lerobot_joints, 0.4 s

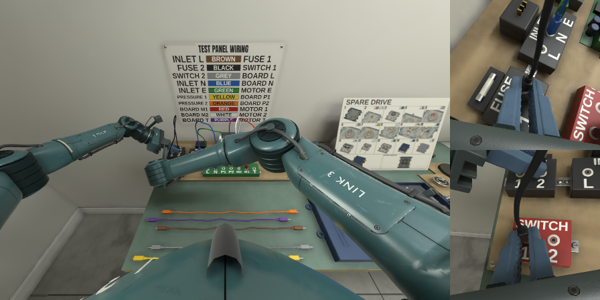R joints 85 -22 -117 66 -136 59 97, 504 217 58, 69 21 -69, 29 -96 0, 10. L joints 72 41 -88 55 -50 58 -80, 610 220 57, 19 -68 -71, -96 -27 -1, 10. Torso joints 423. Base. Head 0 43. Camera 109 -1 517, 73 0 -68, 0 -100 0
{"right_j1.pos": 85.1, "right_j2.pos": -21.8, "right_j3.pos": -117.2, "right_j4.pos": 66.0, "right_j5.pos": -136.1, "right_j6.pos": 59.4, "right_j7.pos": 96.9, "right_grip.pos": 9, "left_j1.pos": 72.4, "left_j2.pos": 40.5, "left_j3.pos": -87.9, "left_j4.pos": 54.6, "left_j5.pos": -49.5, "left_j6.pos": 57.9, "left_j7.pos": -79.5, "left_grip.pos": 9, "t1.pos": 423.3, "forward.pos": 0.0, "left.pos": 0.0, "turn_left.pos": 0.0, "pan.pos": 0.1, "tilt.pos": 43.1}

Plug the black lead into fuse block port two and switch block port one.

{"right_j1.pos": 81.4, "right_j2.pos": -21.3, "right_j3.pos": -114.9, "right_j4.pos": 63.5, "right_j5.pos": -137.7, "right_j6.pos": 59.3, "right_j7.pos": 93.6, "right_grip.pos": 0, "left_j1.pos": 71.5, "left_j2.pos": 39.1, "left_j3.pos": -88.2, "left_j4.pos": 52.3, "left_j5.pos": -49.7, "left_j6.pos": 57.9, "left_j7.pos": -80.5, "left_grip.pos": 0, "t1.pos": 419.5, "forward.pos": 0.1, "left.pos": 0.0, "turn_left.pos": 0.0, "pan.pos": 0.0, "tilt.pos": 43.1}
